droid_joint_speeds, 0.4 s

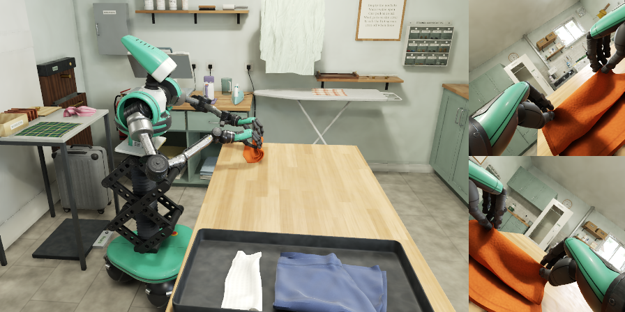R joints 39 41 -41 117 -1 -42 50, 605 -87 223, 66 20 -72, 69 23 69, 2, tips 16 37 124, 21 55 127, 4 53 127, -13 48 122, -28 49 109. L joints 64 52 -71 117 -8 -45 78, 604 81 222, 66 -20 -72, -69 22 -69, 0, tips 16 -38 125, 22 -54 127, 4 -53 127, -12 -47 122, -28 -49 109. Torso joints 219. Base. Camera 717 -1901 879, -12 92 -37, 99 12 0

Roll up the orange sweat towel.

[-0.14, -0.01, 0.09, 0.09, -0.30, 0.10, 0.17, 1.00, 0.000, 0.000, 0.000, 0.000, 0.000, 0.000, 0.000, 0.000, 0.000, 0.000, 0.000, 0.000, 0.000, 0.000, 0.000, -0.17, 0.02, 0.07, 0.08, -0.42, -0.02, 0.22, 1.00, 0.000, 0.000, 0.000, 0.000, 0.000, 0.000, 0.000, 0.000, 0.000, 0.000, 0.000, 0.000, 0.000, 0.000, 0.000, 0.000, 0.000, 0.000, 0.000]
